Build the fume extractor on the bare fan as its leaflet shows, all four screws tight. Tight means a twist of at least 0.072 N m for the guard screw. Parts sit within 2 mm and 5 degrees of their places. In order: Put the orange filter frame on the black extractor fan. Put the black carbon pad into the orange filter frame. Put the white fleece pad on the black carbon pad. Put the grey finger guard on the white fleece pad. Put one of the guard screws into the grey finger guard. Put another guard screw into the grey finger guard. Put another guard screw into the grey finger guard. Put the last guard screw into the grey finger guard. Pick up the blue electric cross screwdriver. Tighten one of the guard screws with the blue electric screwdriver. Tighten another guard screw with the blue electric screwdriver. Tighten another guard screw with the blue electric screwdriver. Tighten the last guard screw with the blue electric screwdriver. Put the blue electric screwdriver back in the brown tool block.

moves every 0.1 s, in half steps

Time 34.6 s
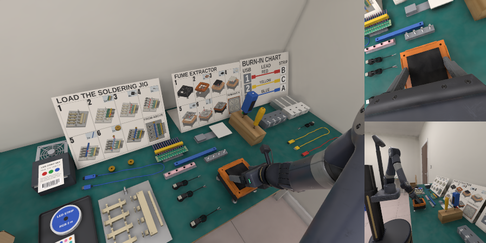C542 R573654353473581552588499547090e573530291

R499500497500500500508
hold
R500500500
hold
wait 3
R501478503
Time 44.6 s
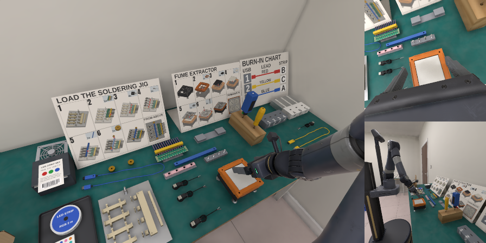C542 R573639353472581552588499548097e574515291

hold
hold
B501501501
B503508501
B507518500
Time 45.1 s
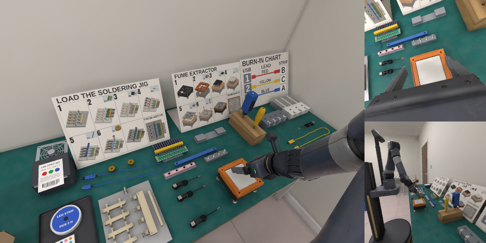C542 R571639353472581552588500548097e572515291

B511529500
B515538501
B518546501
R496500498 B520552501
B523557501
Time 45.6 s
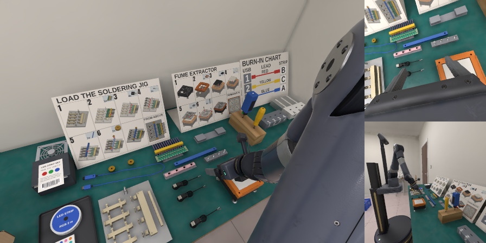C542 R544639349472581552587499549097e548515288

B524559501
B524562501
B524561501
B523559501
B521554500
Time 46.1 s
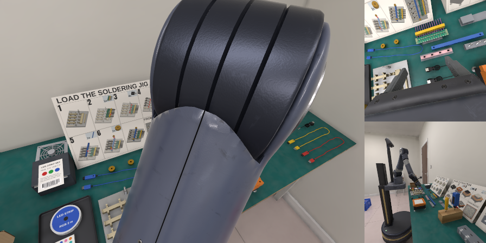C542 R509639345472581552587499549097e514515284

B518548500
B516539501
B513531501
B508521500
B503510500
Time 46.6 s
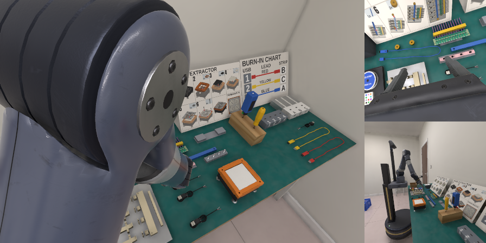C542 R490639343472581552587499549097e492515282

hold
hold
hold
hold
R477496503498500499503
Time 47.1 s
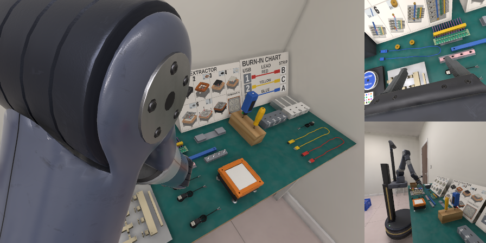C542 R490639343472581551587499549098e492515282

R450492509494502498493
R419488516492502494500
R396486519490502493487
R384488518489504495500
R379488518489504495496
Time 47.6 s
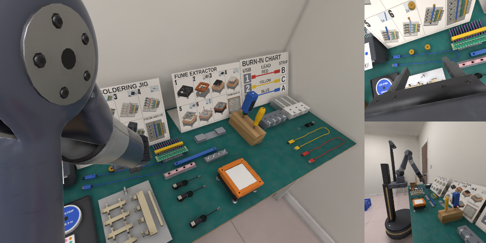C542 R464636348477587544588500547083e475511282

R384492516489504495500
R392494513491504496495
R392496513491504496500
R391498512489504495500
R388500513489504495496
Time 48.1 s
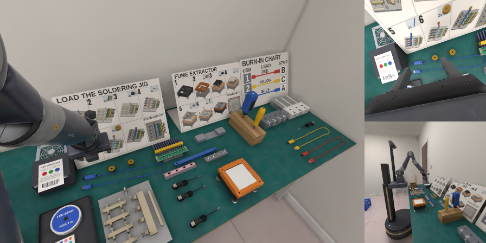C542 R433636352482592536590500544074e457512283

R383502515489504495500
R380506516487504495496
R382508517487504495500
R383512520489504495495
R384518522489504495500
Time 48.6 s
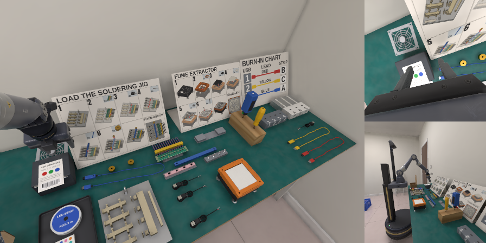C542 R400638358489596526591500541064e438521289

R386524528488504497496
R387532535488504497500
R403544544489502495496
R425560555489502495500
R456560553493502497500
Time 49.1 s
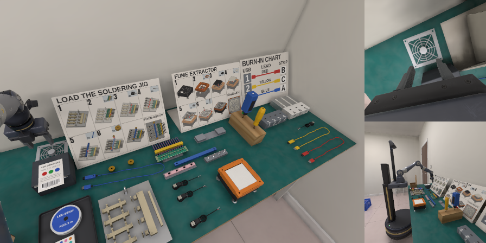C542 R375651370494599515593500538056e421547300

R484550539496502498500
R500532522
R503512508499500502500
R503500503499500502503
hold
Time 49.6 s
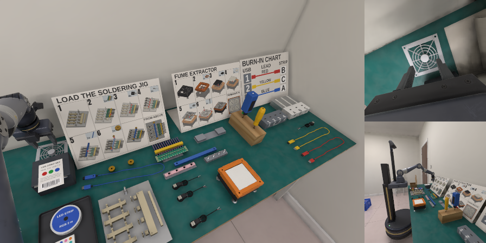C542 R374657374495599513593500537056e419559304

hold
hold
R501498498500500500503
R501498498500500500496
hold
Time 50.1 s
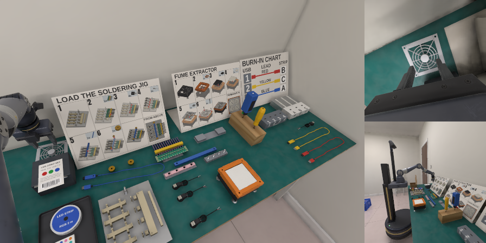C542 R374657374495599513593500537055e419559304

hold
hold
R503498499
R503496497
hold
R503498499
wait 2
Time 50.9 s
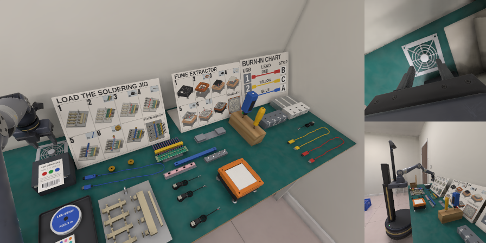C542 R374657374495599513593500537055e419559304

R500520500502496501500
R497542503502494501492
R496552505500494500500
R496552505500494500492
R498542504
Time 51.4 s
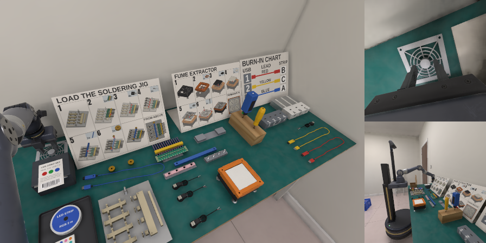C542 R373668375494599513591500542042e417567306

R500528504
R501512503
hold
hold
R501498498500500500460
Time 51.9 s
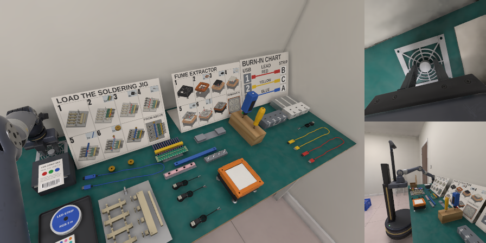C542 R373671376494599513591500542042e417571307

R501498498500500500460
R503498499500500500461
hold
hold
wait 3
R501476498
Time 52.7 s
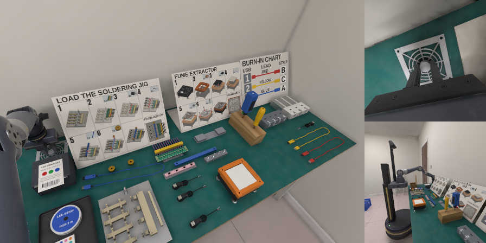C542 R373671376494599513591500542026e417571307

R500452500
R500438500
R503434499
R503430499
R503430493
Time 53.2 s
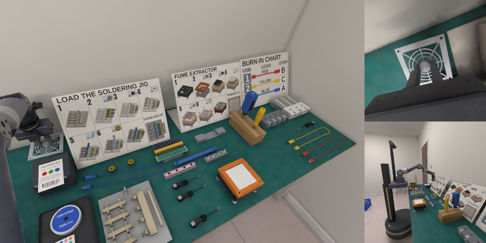C542 R373656376494599513591500542026e419560305

R505436463
R512440431500498500500
R534448415
R559458412500498500500
R578468414498496499500
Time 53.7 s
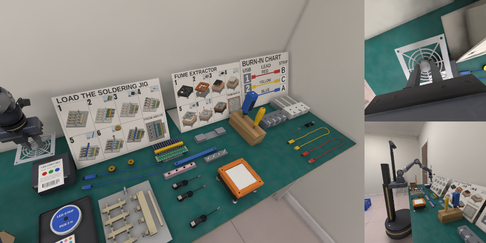C542 R379641359494599514590500543026e424535293

R587476422498496499500
R593486429
R595490430498498499500
R600494429498496499500
R598496433
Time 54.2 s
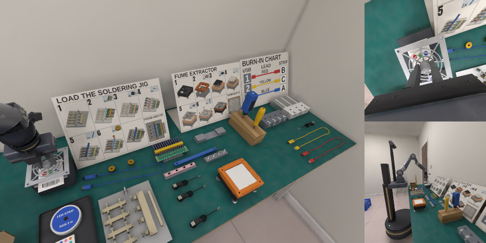C542 R403637338493599513589500546026e437517282

R598500433500498500500
R596502432500496500500
R593506431
R587506433499498497500
R567506446
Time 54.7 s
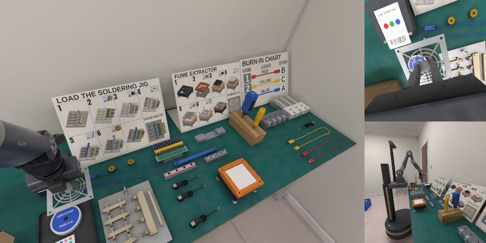C542 R429639320493599513588500548026e450507273

R543506464498498499500
R521504481
R507500494500500500500
hold
hold
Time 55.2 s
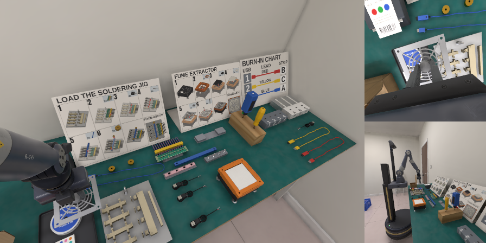C542 R434639315493599513587500549026e452506271

hold
hold
hold
R502500501
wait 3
B500498500
B499493500
B497486499
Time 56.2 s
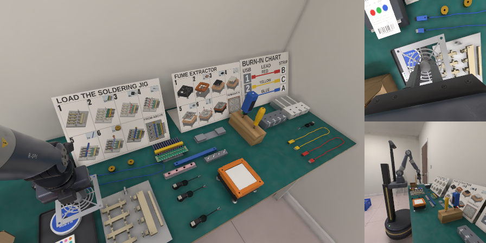C542 R436640316494599513587500549026e453506272

B495479499
B493472499
B491465499
B490459498
B489454498
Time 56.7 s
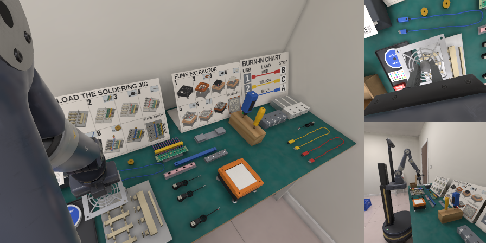C542 R455640321493599513588500548026e470506277

B488448498
B487442497
B486439497
B485436497
B485434497
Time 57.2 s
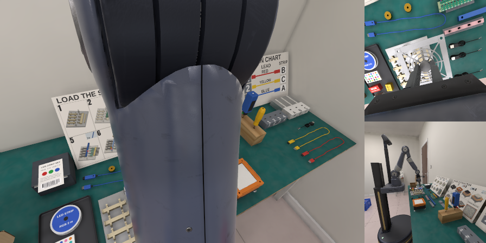C542 R489640330494599513588500547026e502506285

B485432497
R500500500 B484431497
B484431497
B484430497
B484431497
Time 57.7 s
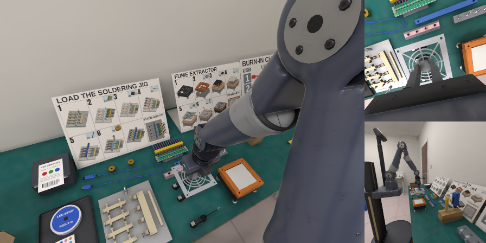C542 R528640340494599513589500546026e540506295

B485435498
B485439498
B486442497
B487446497
B489450498
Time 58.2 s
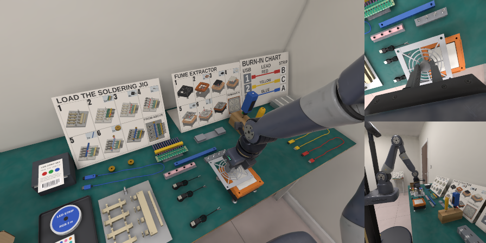C542 R561640348494599513589500545026e574506304

B490455498
B491463498
B493469499
B495475499
B496482499
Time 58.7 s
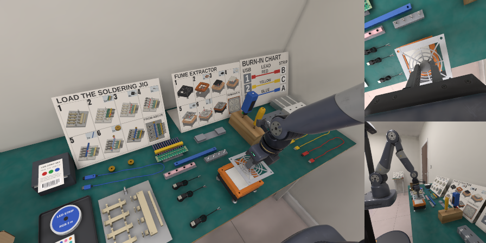C542 R579640353494599513589500545026e594506309

B497490500
hold
hold
R483510494500498500500
R470520489500496500500
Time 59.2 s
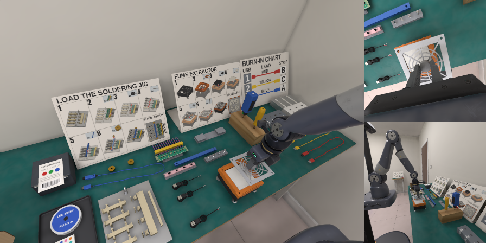C542 R578641352494599513589500546026e595507310

R464524489501496498500
R467522490503496499500
R479514492
hold
hold
